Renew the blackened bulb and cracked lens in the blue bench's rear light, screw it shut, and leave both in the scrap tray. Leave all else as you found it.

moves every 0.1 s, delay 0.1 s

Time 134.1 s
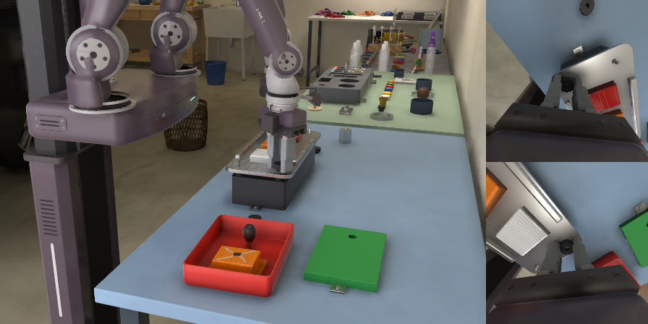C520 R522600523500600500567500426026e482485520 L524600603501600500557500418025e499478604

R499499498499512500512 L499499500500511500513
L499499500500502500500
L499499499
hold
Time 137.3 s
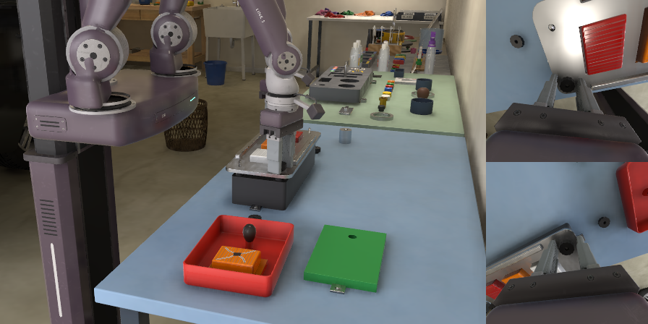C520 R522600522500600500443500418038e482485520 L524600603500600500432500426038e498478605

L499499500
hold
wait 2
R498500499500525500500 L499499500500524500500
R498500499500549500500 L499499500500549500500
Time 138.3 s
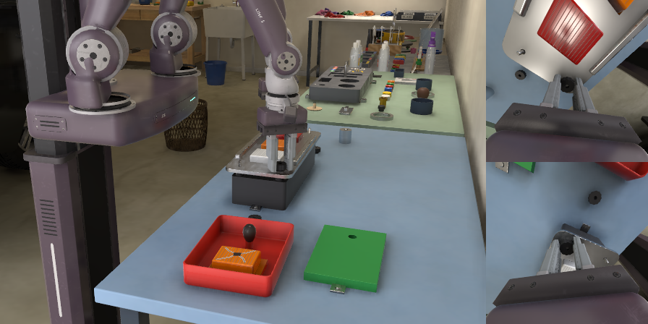C520 R522600522500600500402500483027e482485520 L524600603500600500400500496026e498478604

R500500500500557501500 L500499500499558500500
R500500500500558501500 L500499500499558500500
R501500500500558501500 L500499500500557500500
R501500500500557501500 L500499500500557500500
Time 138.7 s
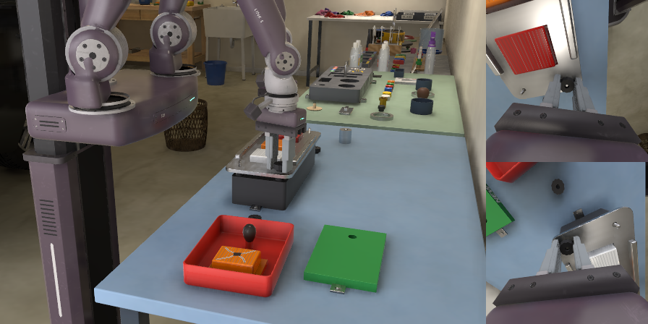C520 R521600523501600500417501556027e482485520 L524600603500600500425500567026e499478604

R501500499500557501500 L500499500499558500500
R501500499500558501500 L500499500499558500500
R502500499500558500500 L500499500499557500500
R502500498500558500500 L500499500499558500500
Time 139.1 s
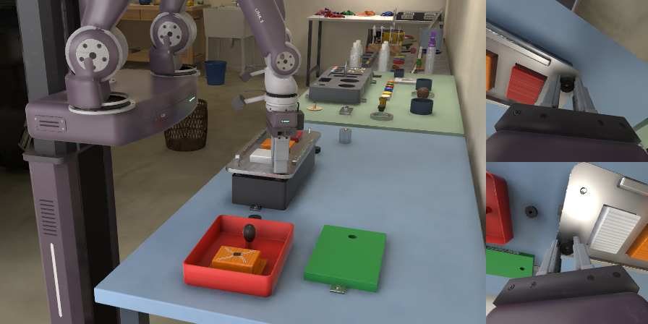C520 R521600523500600500500500600027e483485520 L524600603500600500514500599026e499478604

R502500498499558500500 L500499499499558500500
R502500498499558500500 L500499499500558500500
R501500497499557500500 L500499499500557500500
R501500497499557501500 L500499499500557500500
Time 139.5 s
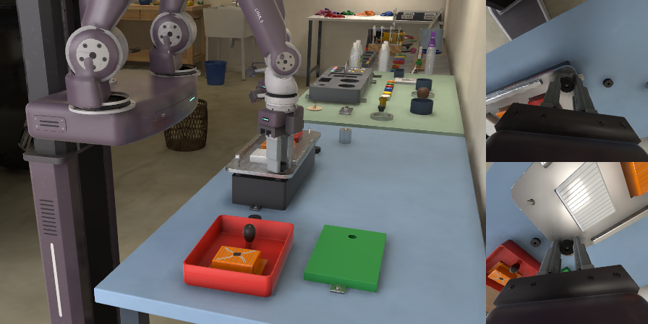C520 R521601523500600501577499564027e483485520 L524600603500600500585500553026e499478604

R501500497499558501500 L500499499500558500500
R500500497499558501500 L499499499500558500500
R500500496499558501500 L499499499500558500500
R500500496499557501500 L499499499500558500500
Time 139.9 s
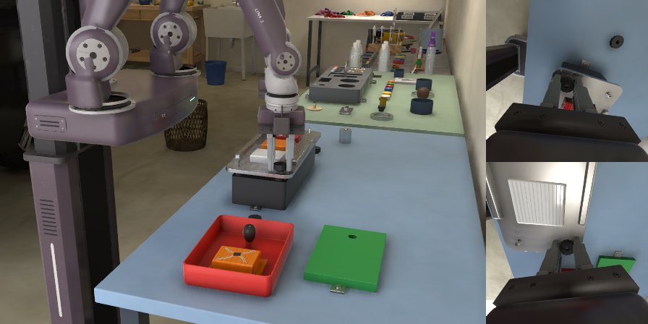C520 R522601523501600501600499493027e483485520 L524600603501600500598499480026e499478604

R499500497499557501500 L499499499500558500500
R499500497499554501500 L499499499500554500500
R499500497500534501500 L499499499500533500500
R498500497500512501511 L499499499500512500512
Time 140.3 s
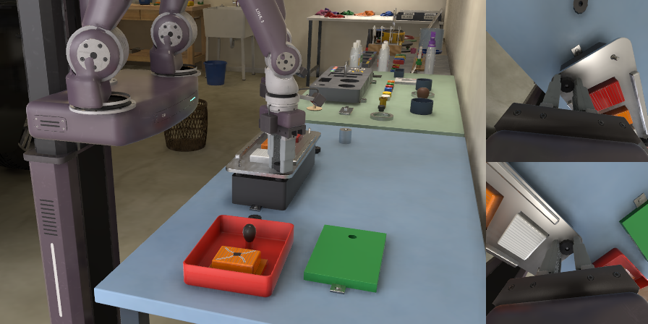C520 R522601523501600500560499420027e483485521 L524600603501600500548500412026e499478604

hold
hold
hold
R499498501500495500500 L498499500500495500500
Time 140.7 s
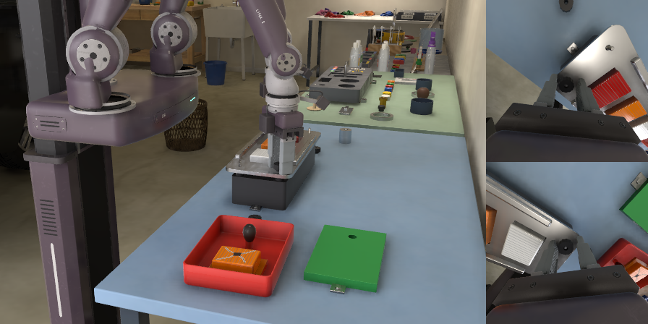C520 R522601522500600500542500409038e483485520 L525600603501600500530500404038e499478604

R499498501500475500500 L498499500500475500500
R499499500500454500500 L499499500500454500500
R499500499500445500500 L499499500500445500500
R499500499501443500500 L499499500500443500500
